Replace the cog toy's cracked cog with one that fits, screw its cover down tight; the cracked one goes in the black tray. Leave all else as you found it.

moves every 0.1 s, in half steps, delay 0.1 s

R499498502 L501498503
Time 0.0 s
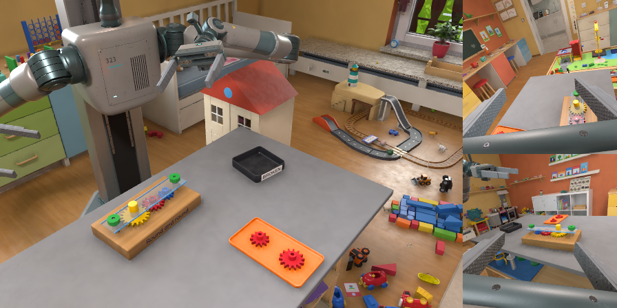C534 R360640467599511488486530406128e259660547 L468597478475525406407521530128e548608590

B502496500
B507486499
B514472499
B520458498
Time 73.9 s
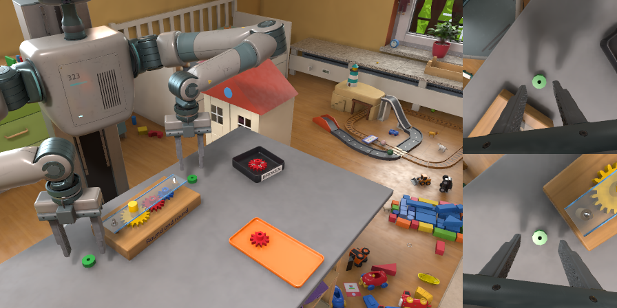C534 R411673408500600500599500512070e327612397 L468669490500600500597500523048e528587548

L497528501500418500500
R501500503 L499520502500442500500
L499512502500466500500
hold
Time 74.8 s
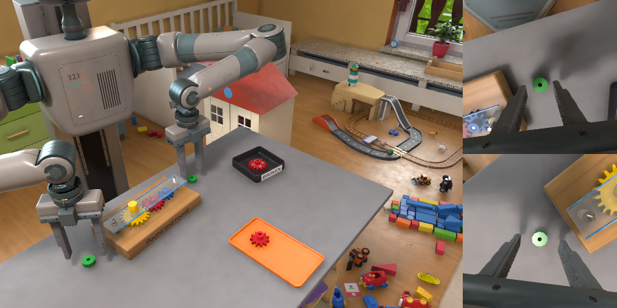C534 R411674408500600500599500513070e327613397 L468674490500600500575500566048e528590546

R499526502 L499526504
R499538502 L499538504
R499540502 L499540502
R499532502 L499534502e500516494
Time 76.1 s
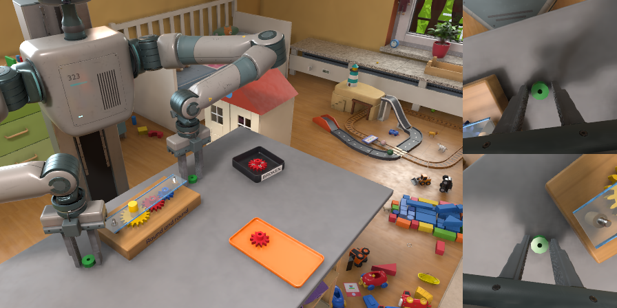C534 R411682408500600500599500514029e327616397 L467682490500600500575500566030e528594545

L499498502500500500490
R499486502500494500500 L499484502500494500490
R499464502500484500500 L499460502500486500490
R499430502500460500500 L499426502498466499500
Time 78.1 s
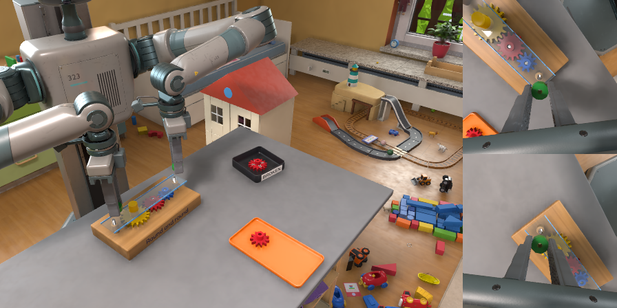C534 R428655426500600500488500599029e350603397 L460655470500600500471500596029e517573531

hold
hold
hold
L501500504
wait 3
L499498502
hold
hold
R489512500 L488510498
R481524499 L481522495
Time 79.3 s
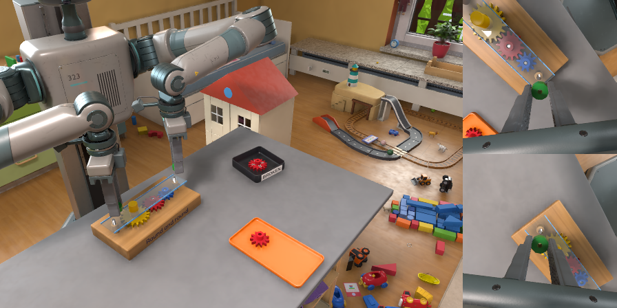C534 R428655426500600500488500599029e350603397 L461656470500600500471500596029e517573532

R477532498 L477530494
R484532498 L482530496
R491526501 L490526498
R497524501 L496524501
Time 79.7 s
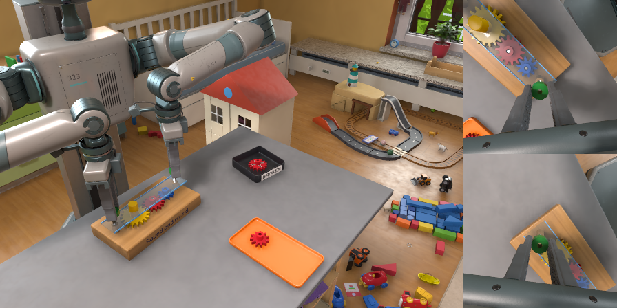C534 R425659426500600500488500599029e347606397 L458659469500600500471500596029e516575529

R499520502 L499520502
R499518502500508500500 L499518502500506500500
R499512502500548500500 L499512502500546500500e502514494
R499506502500594500500 L499506502500594500500e504520495
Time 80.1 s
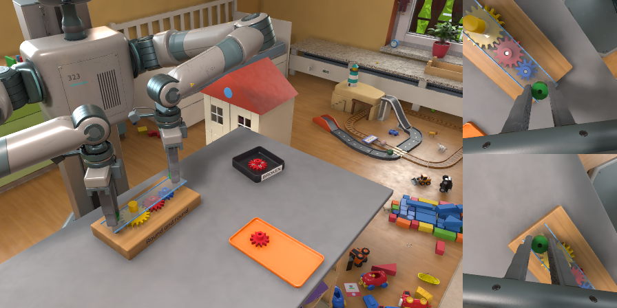C534 R425663426500600500490500599029e347608397 L458663469500600500472500596029e516577527

R499500502500632500500 L499502502498632499500
R499500502500652500500 L499500502500652500500
R499500502500662500500 L499500502500660500500e506530496
R499500502500664500500 L499500502498664499500
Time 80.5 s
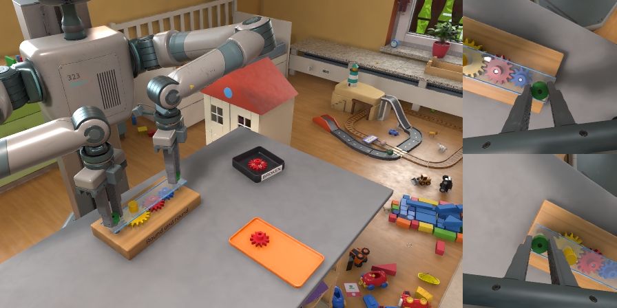C534 R425664426500600500542500591029e346608397 L458664469500600500526500597029e517580527

R499500502500666500500e498494499 L499500502498664499500
R499500502500666500500 L499500502498664499500
R499500502498666499500 L499500502498664499500
R499500502498664499500 L499500502500664500500
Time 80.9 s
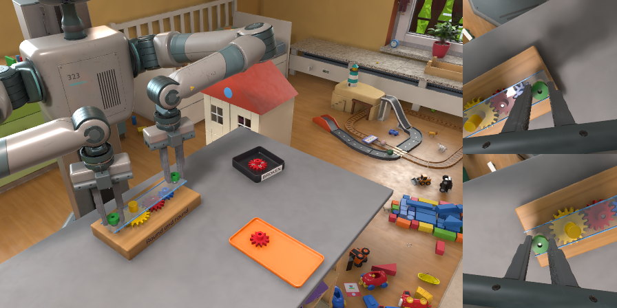C534 R425664426500600500596500527029e346607397 L458664469500600500590500544029e518583527

R499500502500664500500e500494500 L499500502500664500500e501524496
R499500502500664500500 L499500502500664500500
R499500502500664500500 L499500502500666500500
R499500502500664500500 L499500502500666500500
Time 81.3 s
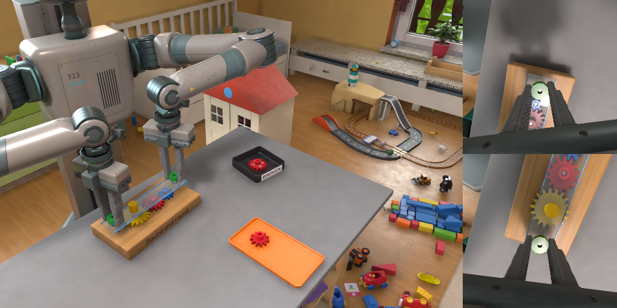C534 R425664426500600500577500437029e346606397 L458664469500600500588500452029e519588526

R499500502500666500500 L499500502500666500500e504524499
R499500502500666500500 L499500502500664500500
R499500502500666500500e504494501 L499500502500664500500
R499500502500664500500 L499500502500664500500
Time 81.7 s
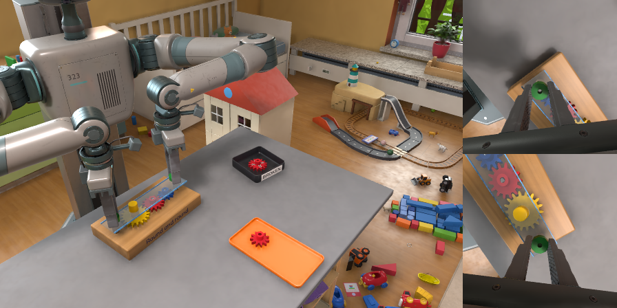C534 R425664426500600500513500401029e346606397 L458664469500600500531500405029e519591526

R499500502500664500500 L499500502500664500500
R499500502500664500500 L499500502500664500500e503520499
R499500502500664500500 L499500502500664500500
R499500502500664500500e502490501 L499500502500666500500
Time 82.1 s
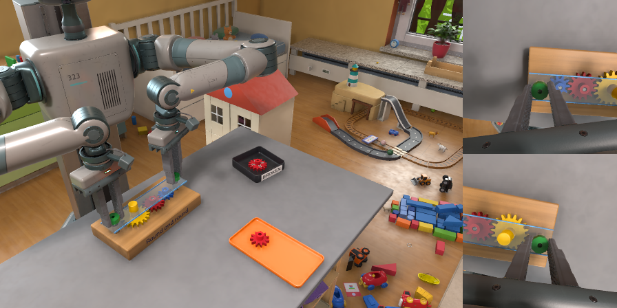C534 R425664426500600500434500425029e346605397 L458664469500600500449500414029e520594526

R499500502500664500500 L499500502500666500500
R499500502500664500500 L499500502500666500500e501516498
R499500502500666500500 L499500502500664500500
R499500502500658500500 L499500502500656500500
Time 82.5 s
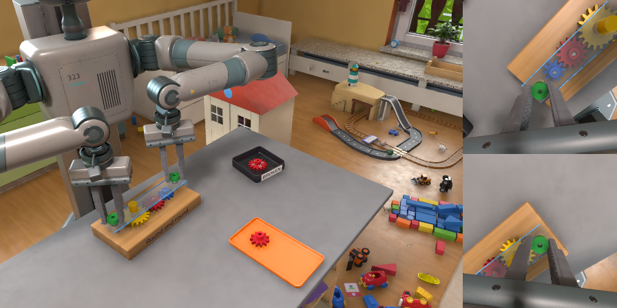C534 R425664426500600500400500501029e345603397 L458664469500600500401500483029e520596526

R499500502500618500500 L499498502500616500500
R499500502500570500500 L499498502500570500500
hold
hold
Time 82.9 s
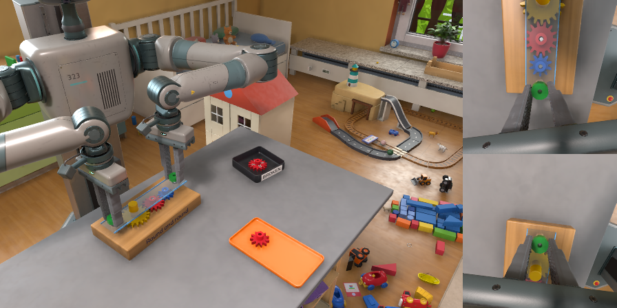C534 R425664426500600500423500564029e346603397 L458664469500600500413500549029e520598526

hold
hold
R499500502500500500514 L499498502500500500514
hold
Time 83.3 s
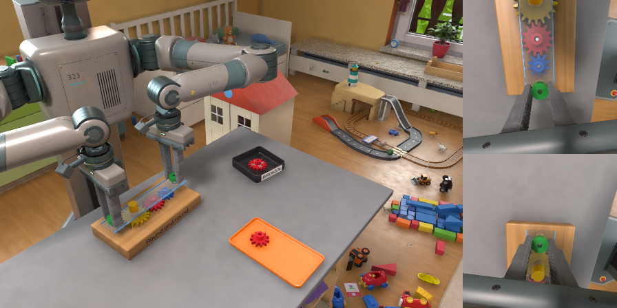C534 R425664426500600500427500568029e346603397 L458664469500600500415500553029e520598526

hold
hold
R499496502500492500500 L499500502500492500500
R499498502500452500500 L499500502500454500500
R499498502500406500500 L499500502500408500500e498492499
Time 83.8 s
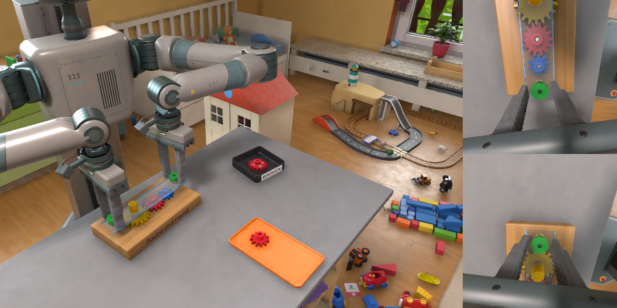C534 R425664426500600500425500567043e345603397 L458664469500600500414500552043e520598526

R499498502500368500500 L499498502500370500500
R499498502500350500500e502502501 L499498502500350500500
R499498502500342500500 L499498502500342500500e499484502
R499498502500340500500 L499498502500338500500
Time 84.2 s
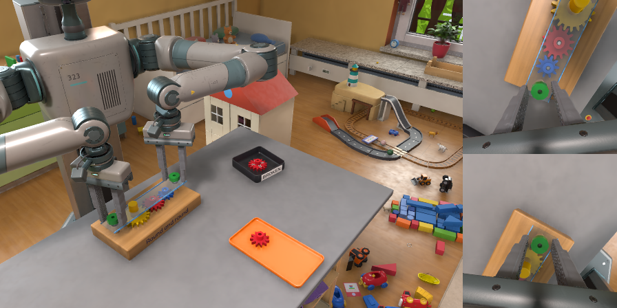C534 R425664426500600500400500509043e346603397 L458664469500600500400500491043e520596526

R499498502500338500500 L499498502500338500500
R499498502500338500500 L499498502500338500500
R499498502500338500500 L499498502500338500500e499484502
R499498502500338500500 L499498502500338500500
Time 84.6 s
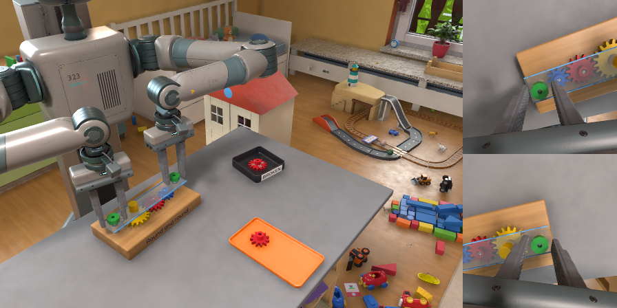C534 R425664426500600500427500431043e346604397 L458664469500600500441500419043e520594526

R499498502500338500500 L499498502500338500500
R501498503500338500500 L499498502500338500500e497480501
R501498503500338500500 L499498502500338500500
R499498502500338500500 L499498502500338500500
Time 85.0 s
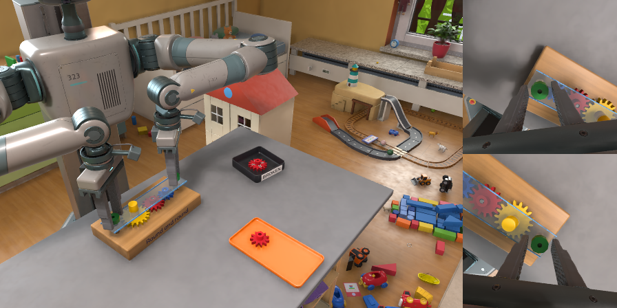C534 R425664426500600500503500400043e346606397 L458664469500600500521500402043e519591527

R499498502500338500500e498502499 L499500502500338500500
R499498502500338500500 L499498502500338500500e497482501
R499498502500338500500 L499498502500338500500
R499498502500338500500 L499498502500338500500
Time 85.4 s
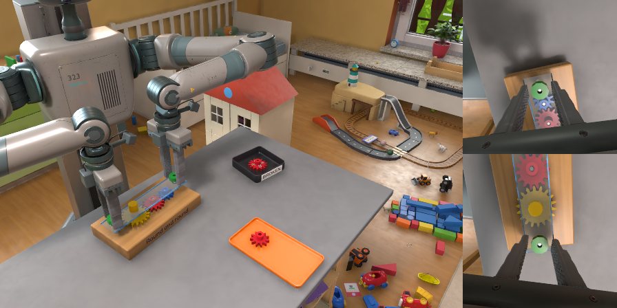C534 R425664426500600500570500428043e346606397 L458664469500600500582500442043e519589527

R499500502500338500500 L499498502500338500500e496478501
R499500502500338500500 L499498502500338500500
R499498502500338500500 L499498502500338500500
R499498502500338500500 L499498502499338502500e495476502
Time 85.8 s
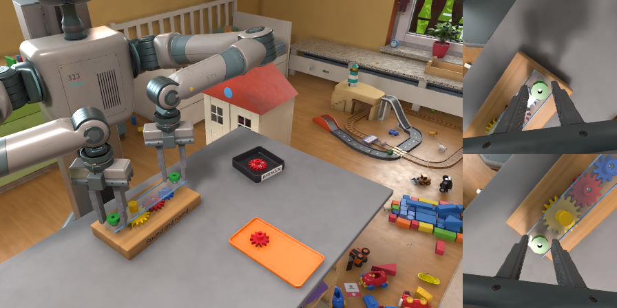C534 R425664426500600500600500505043e346607397 L458664469500600500597500523043e518585527

R499498502500338500500 L499498502499338502500
R499498502500338500500 L499498502499338502500
R499498502500338500500e504504501 L499498502500338500500
R499498502498346499500 L499498502500346500500
